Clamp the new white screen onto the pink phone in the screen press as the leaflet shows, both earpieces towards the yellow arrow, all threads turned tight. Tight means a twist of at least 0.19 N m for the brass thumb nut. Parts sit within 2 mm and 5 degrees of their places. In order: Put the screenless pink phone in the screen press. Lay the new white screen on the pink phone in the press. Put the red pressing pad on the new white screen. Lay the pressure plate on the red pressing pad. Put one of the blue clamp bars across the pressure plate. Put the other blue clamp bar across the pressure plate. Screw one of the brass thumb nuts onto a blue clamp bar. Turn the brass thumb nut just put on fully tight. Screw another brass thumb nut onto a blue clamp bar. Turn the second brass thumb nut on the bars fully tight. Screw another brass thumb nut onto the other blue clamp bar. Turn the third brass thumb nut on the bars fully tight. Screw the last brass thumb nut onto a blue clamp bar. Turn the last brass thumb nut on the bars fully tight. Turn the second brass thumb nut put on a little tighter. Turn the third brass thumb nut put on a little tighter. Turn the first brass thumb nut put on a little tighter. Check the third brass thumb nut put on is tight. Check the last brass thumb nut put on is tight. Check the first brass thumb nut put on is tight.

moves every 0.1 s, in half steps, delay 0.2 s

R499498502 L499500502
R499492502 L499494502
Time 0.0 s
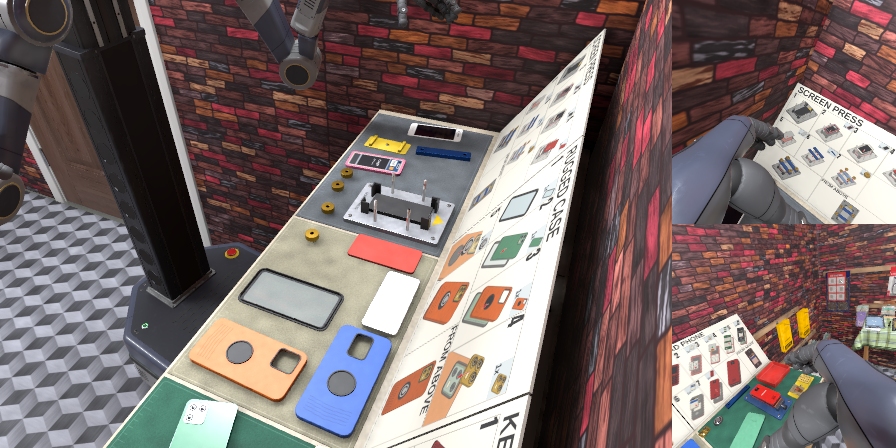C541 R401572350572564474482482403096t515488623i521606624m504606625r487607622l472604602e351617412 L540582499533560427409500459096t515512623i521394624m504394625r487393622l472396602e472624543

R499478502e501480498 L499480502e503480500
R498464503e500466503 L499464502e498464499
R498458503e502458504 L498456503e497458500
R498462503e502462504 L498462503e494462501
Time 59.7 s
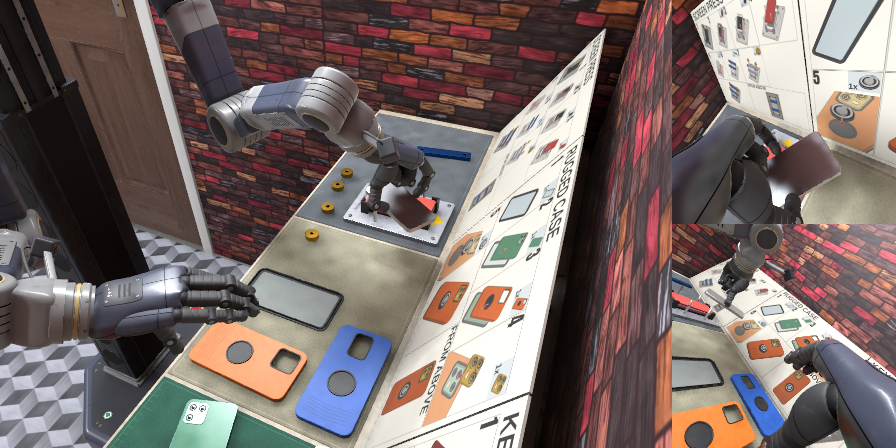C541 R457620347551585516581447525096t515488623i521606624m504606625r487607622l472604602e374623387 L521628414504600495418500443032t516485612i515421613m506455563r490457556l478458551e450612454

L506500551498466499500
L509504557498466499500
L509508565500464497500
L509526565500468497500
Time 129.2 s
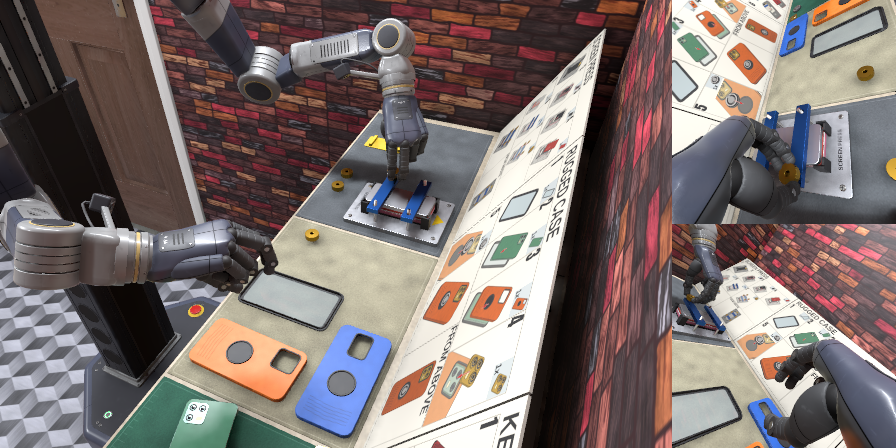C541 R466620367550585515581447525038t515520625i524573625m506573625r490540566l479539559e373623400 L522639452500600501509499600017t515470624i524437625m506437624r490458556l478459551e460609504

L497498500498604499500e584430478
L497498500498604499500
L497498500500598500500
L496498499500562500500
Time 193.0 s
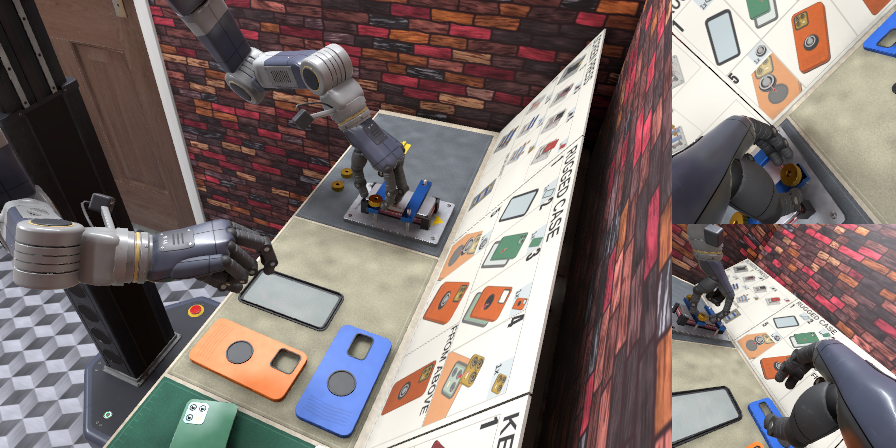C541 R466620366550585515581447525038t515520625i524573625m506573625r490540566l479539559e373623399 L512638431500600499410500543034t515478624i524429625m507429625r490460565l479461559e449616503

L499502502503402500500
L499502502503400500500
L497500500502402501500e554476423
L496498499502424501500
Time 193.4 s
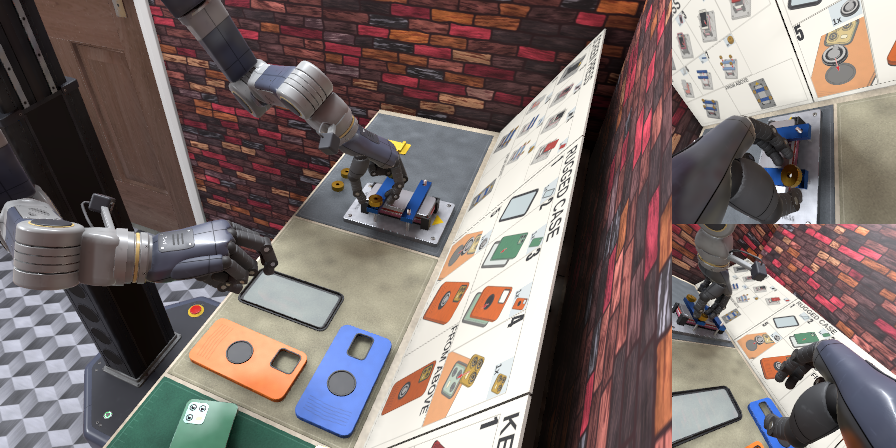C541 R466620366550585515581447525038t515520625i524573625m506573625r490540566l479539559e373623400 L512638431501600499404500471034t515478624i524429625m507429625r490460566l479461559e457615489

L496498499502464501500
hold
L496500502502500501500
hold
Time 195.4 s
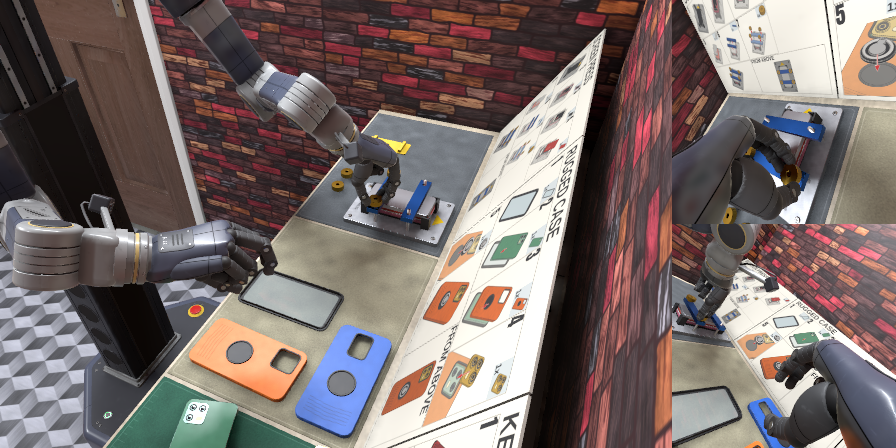C541 R466620366550585516581447525038t515520625i524573625m506573625r490540566l479539559e373622400 L512639431500600501403500475017t516470624i524438625m506439625r490460561l479460555e455615493

L497500500497598500500t500482495i499509497l500499498e476496559
L497498500500600500500t500483495m500507497r500499498
L497500500500600500500r500499498l500499498
L497500500497598500500t500484495
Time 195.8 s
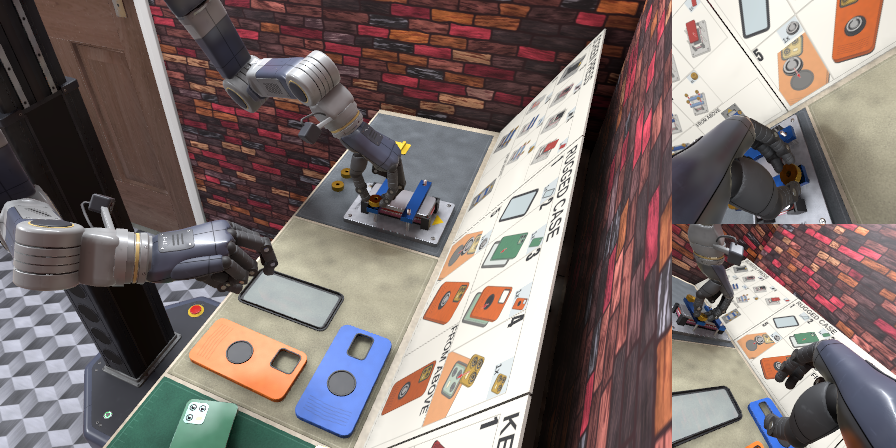C541 R466620366550585516581447525038t515520625i524573625m506573625r490540566l479539559e373623400 L512639431500600500412499547017t516470624i524437625m505439625r490459558l478459552e450614506

L497500500499598502500i498508497r499499499l500499499
L497500500499598502500r499498499
L497498500499598502500
L497498500499600502500t500483495i499510497m500508497
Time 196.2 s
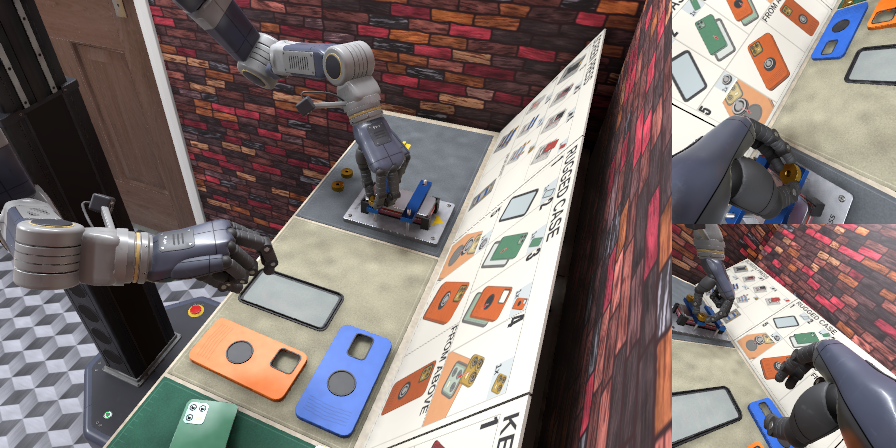C541 R466620366550585515581447525038t515520625i524573625m506573625r490540566l479539559e373623400 L512639431500600501466499594018t516470624i524437625m505438625r490458556l478458551e461604515

L497498500499600502500
L497498500499598502500t500482494i499511497m500509496
L496498502500598500500e570446439
L494498501500600500500t499482494
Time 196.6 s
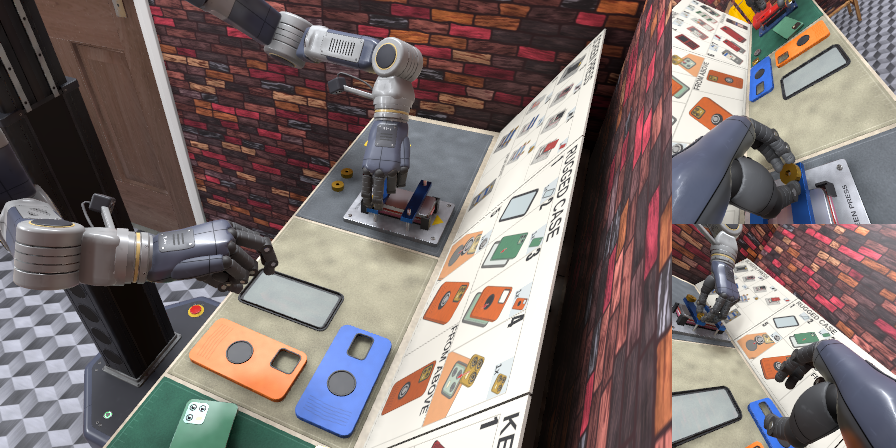C541 R466620366550585515581447525038t515520625i524573625m506573625r490540566l479539559e373623400 L512639431500600501530499595017t516470624i524437625m505438625r490457556l478458551e473596511

L496498502500576500500t499483494m501509496
L496498502500536500500
L496498502500510500500
hold
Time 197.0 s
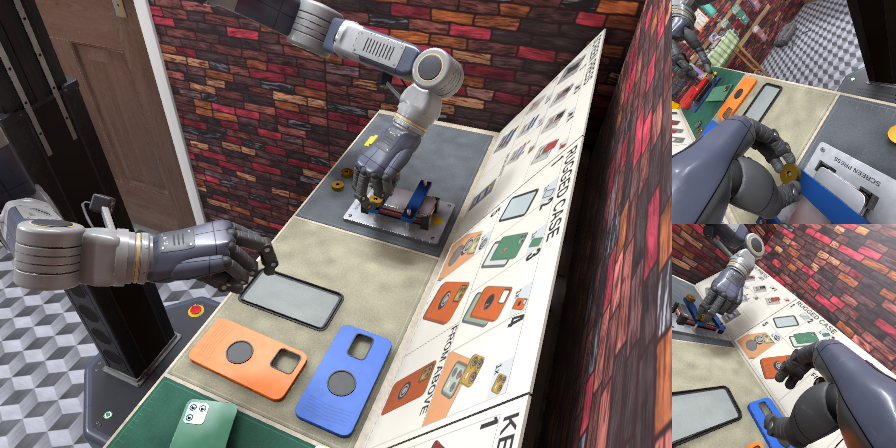C541 R466620366550585515581447525038t515520625i524573625m506573625r490540566l479539559e373622400 L512639430500600500584500553017t517470624i524437625m505438625r490457556l478458551e485586497

Lt497483495i498510497m500508497
Lt498491498i499505499m500504499
Lt501500500i501500500m500501500
Lt500501500i500499500m500498500
Lt500502500i500497500m500497500
Lt500503500i500496500m500496500
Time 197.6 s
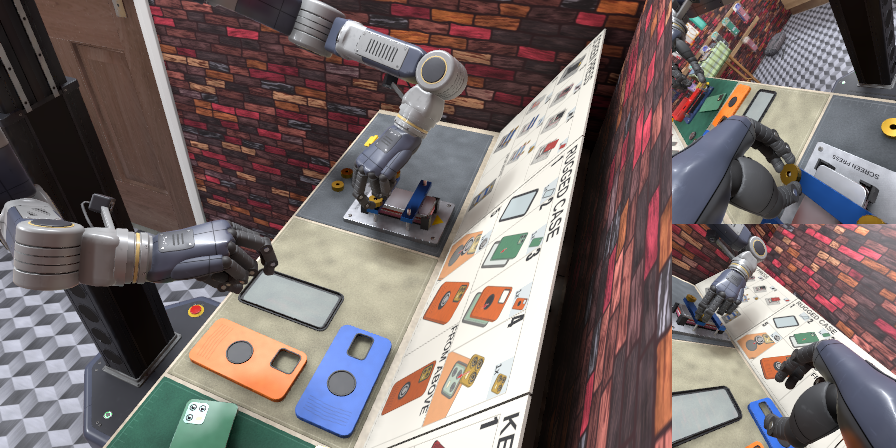C541 R466620366550585515581447525038t515520625i524573625m506573625r490540566l479539559e373622400 L512639430500600499585500552019t517471624i524437625m506438625r490457556l478458551e485586497

Lt499508500i500492500m500491500r500501502l500501501
Lt499508500i500492500m501489500r501504503l501503503
Lm501492500r500501505l500501504
Lt499503500m500497500r500501504l501501503
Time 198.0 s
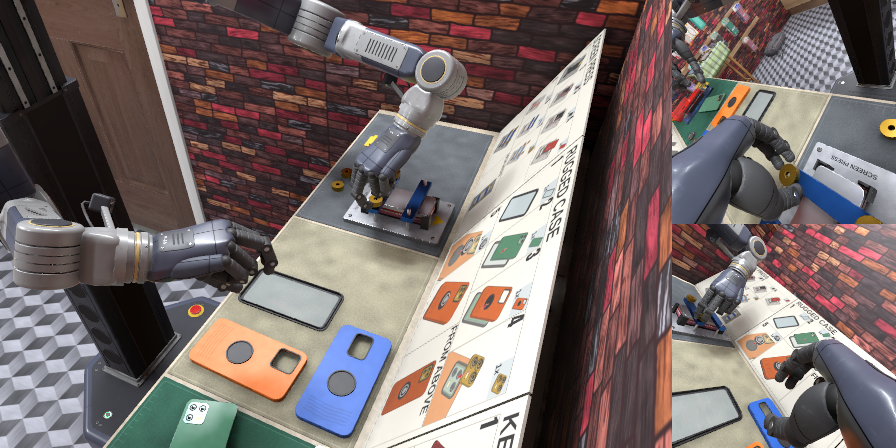C541 R466620367550585515581447525038t515520625i524573625m506573625r490540566l479539559e373622400 L512639431500600500585500552031t517477624i524430625m506431625r490457556l478459551e485586497

Lt499501500i500499500r500500507l501500506
L496484502500498500500r500501505
L495458504500496500500r500500504e505484513
L485450521500480500500e492494543
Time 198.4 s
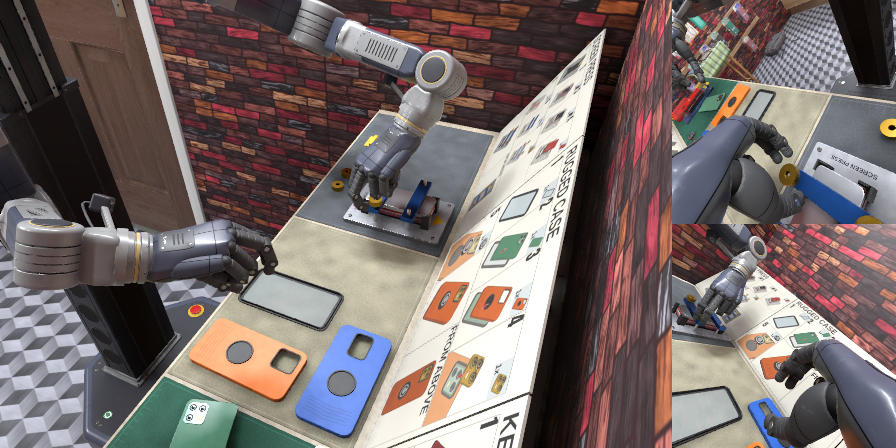C541 R466620366550585515581447525038t515520625i524573625m506573625r490540566l479539559e373622400 L512638431500600500585500552040t516481624i524426625m506425625r490460563l479461557e485586497

L470464550500458500500r500500501e459522583
L461480563500442500500
L463490557500434500500
L467496548500434500500
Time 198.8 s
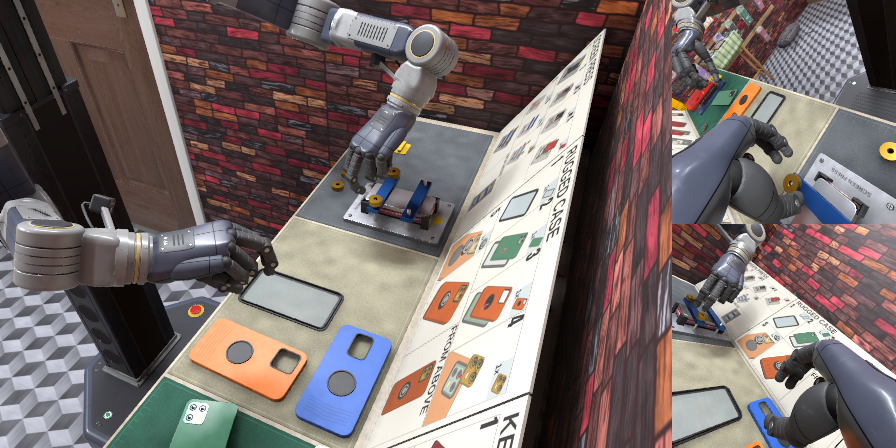C541 R466620366550585516581447525038t515520625i524573625m506573625r490540566l479539559e373622400 L508630438500600500572500570041t515481624i524426625m506425625r490460566l479460559e477589513

L470500543502434501500e413542554
L470502547500434503500e404542547
L464506555499434502500e385546535
L465524554500444500500
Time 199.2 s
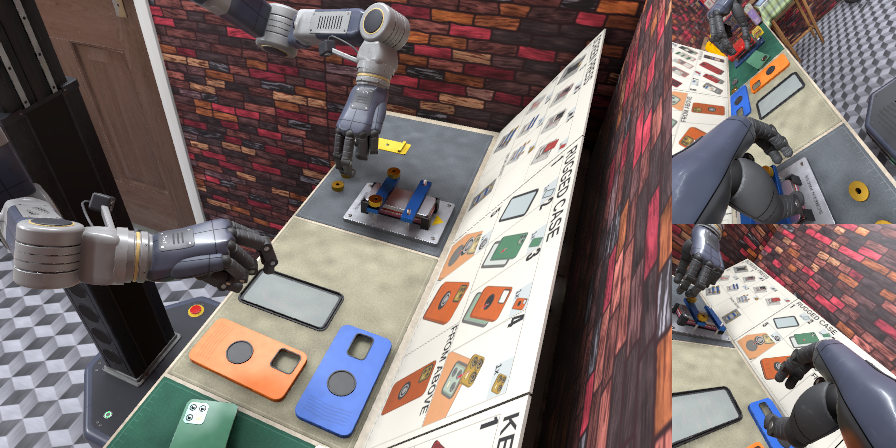C541 R466620367550585515581447525038t515520625i524573625m506573625r490540566l479539559e373622400 L502629447500600500535500594041t515481624i524426625m506425625r490460566l479460559e462597523

L472554539500462500500
L484570523500480500500
L494566508
L499546502
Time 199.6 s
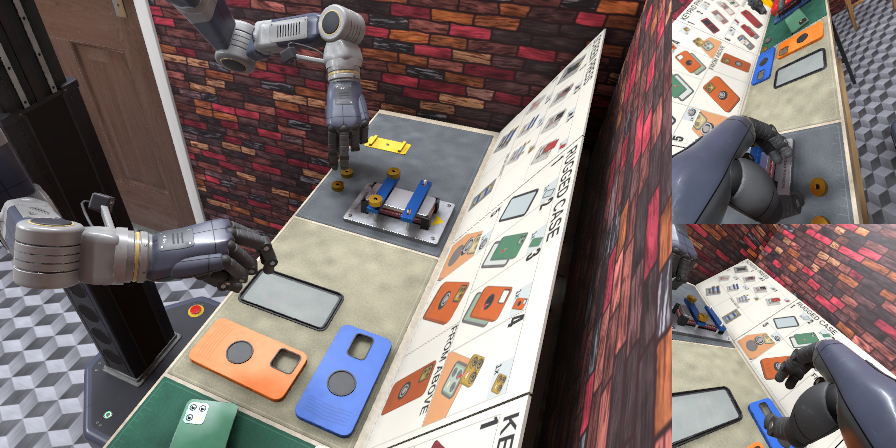C541 R466620367550585515581447525038t515520625i524573625m506573625r490540566l479539559e373622400 L494638458500600499492501600041t515481624i524426625m506425625r490460566l479460559e434609525

L497520500
hold
hold
hold
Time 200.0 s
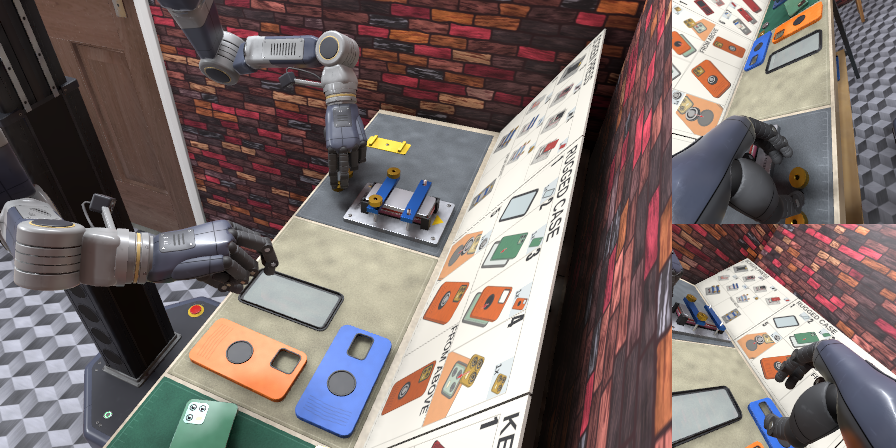C541 R466620366550585515581447525038t515520625i524573625m506573625r490540566l479539559e373622400 L494646459500600500491500600041t515481624i524426625m506425625r490460566l479460559e431611523

L498512499
L500524500
L500526500
L497520500
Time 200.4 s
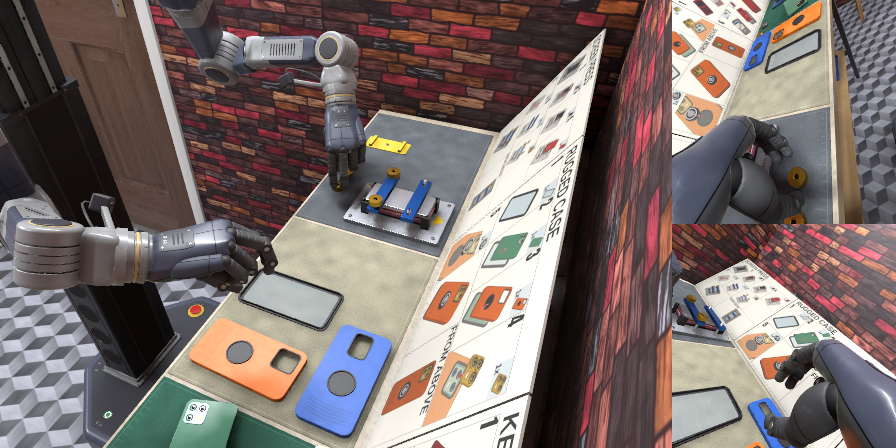C541 R466620366550585515581447525038t515520625i524573625m506573625r490540566l479539559e373622400 L494648459500600500492500600041t515481624i524426625m506425625r490460566l479460559e431611523

L497512500
hold
hold
L498498499
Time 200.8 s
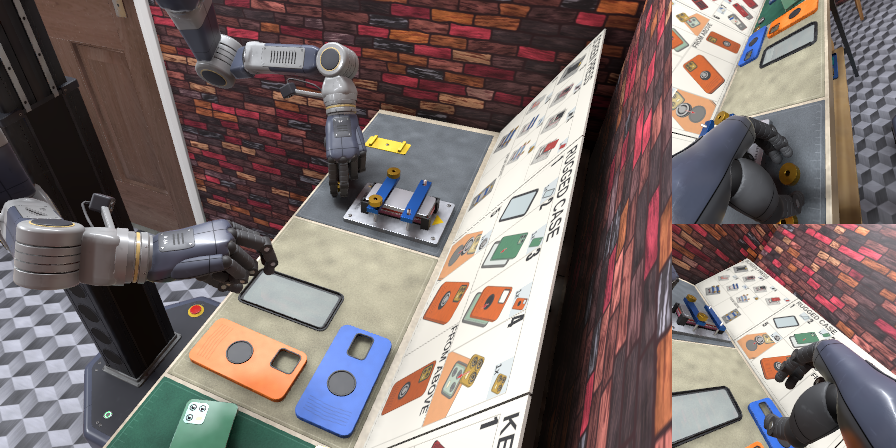C541 R466620366550585515581447525038t515520625i524573625m506573625r490540566l479539559e373622400 L494652459500600500492500600041t515481624i524426625m506425625r490460566l479460559e430612522

Lt500496500i500504500m500504500
Lt500495500i500505500m500505500
Li500505500
Lt500496500i500505500m500505500
Lt500496500i500505500m500505500
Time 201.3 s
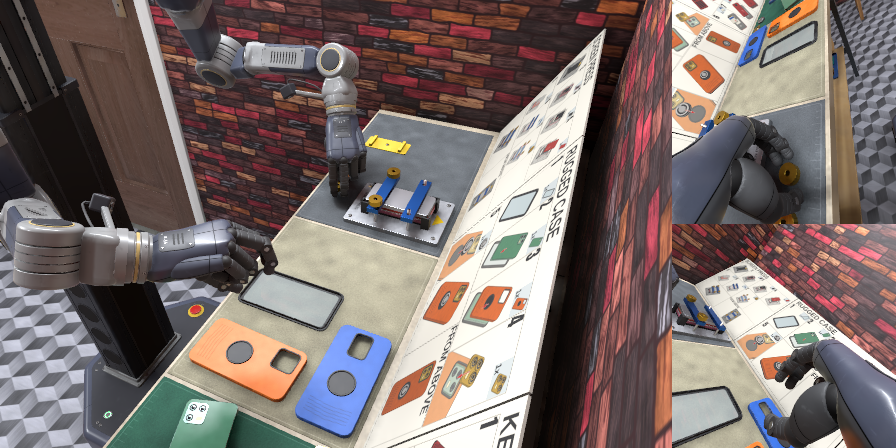C541 R466620366550585515581447525038t515520625i524573625m506573625r490540566l479539559e373622400 L494652459500600500492500600032t515477624i524430625m506430625r490460566l479460559e430612522

Li500505500m500505500
Lt500496500i500505500m501505500
Lt500496500i500505500m501505500
Lt500496500i500501500m500505500
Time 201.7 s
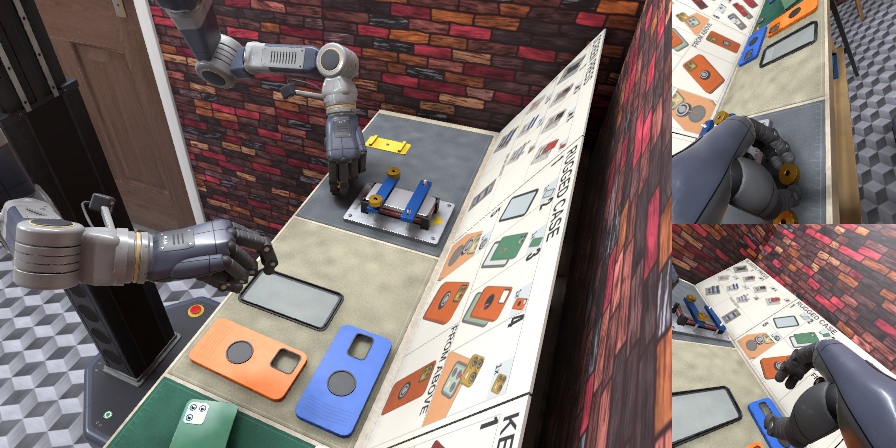C541 R466620366550585515581447525038t515520625i524573625m506573625r490540566l479539559e373622400 L494652459500600500492500600023t515473624i524436626m506435625r490460566l479460559e430612522

Lt500498499i499502499m500501499
Lt500493498i499504498m499503498r500500499l500500499
Lt501488497i499506498m500504498r500500497l500500497
L497498500t501490498i499505499
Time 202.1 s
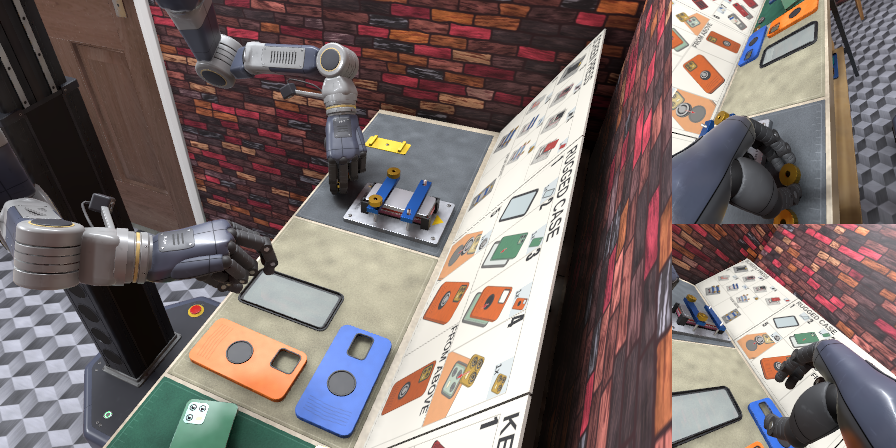C541 R466620366550585515581447525038t515520625i524573625m506573625r490540566l479539559e373622400 L494652459500600500492500600021t515473624i524437625m506437625r490460566l479460559e430612522

L497488500r500500497
L498476499r500500497l501499498
L498464499l501499498e515490513
L497460500t501491498r500500497l501499498
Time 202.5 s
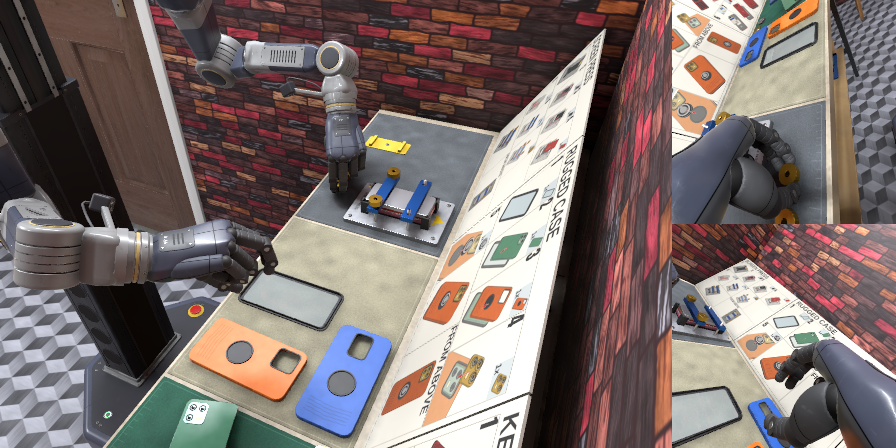C541 R466620366550585515581447525038t515520625i524573625m506573625r490540566l479539559e373622400 L494650459500600500491500600020t515472624i524437626m506437625r490460563l479460556e430612522

L497474500i499506498m500505498r500500497l500500498
Lt501490497l500500498
L498498499r500499497l500500498
Lt501489497l500499498
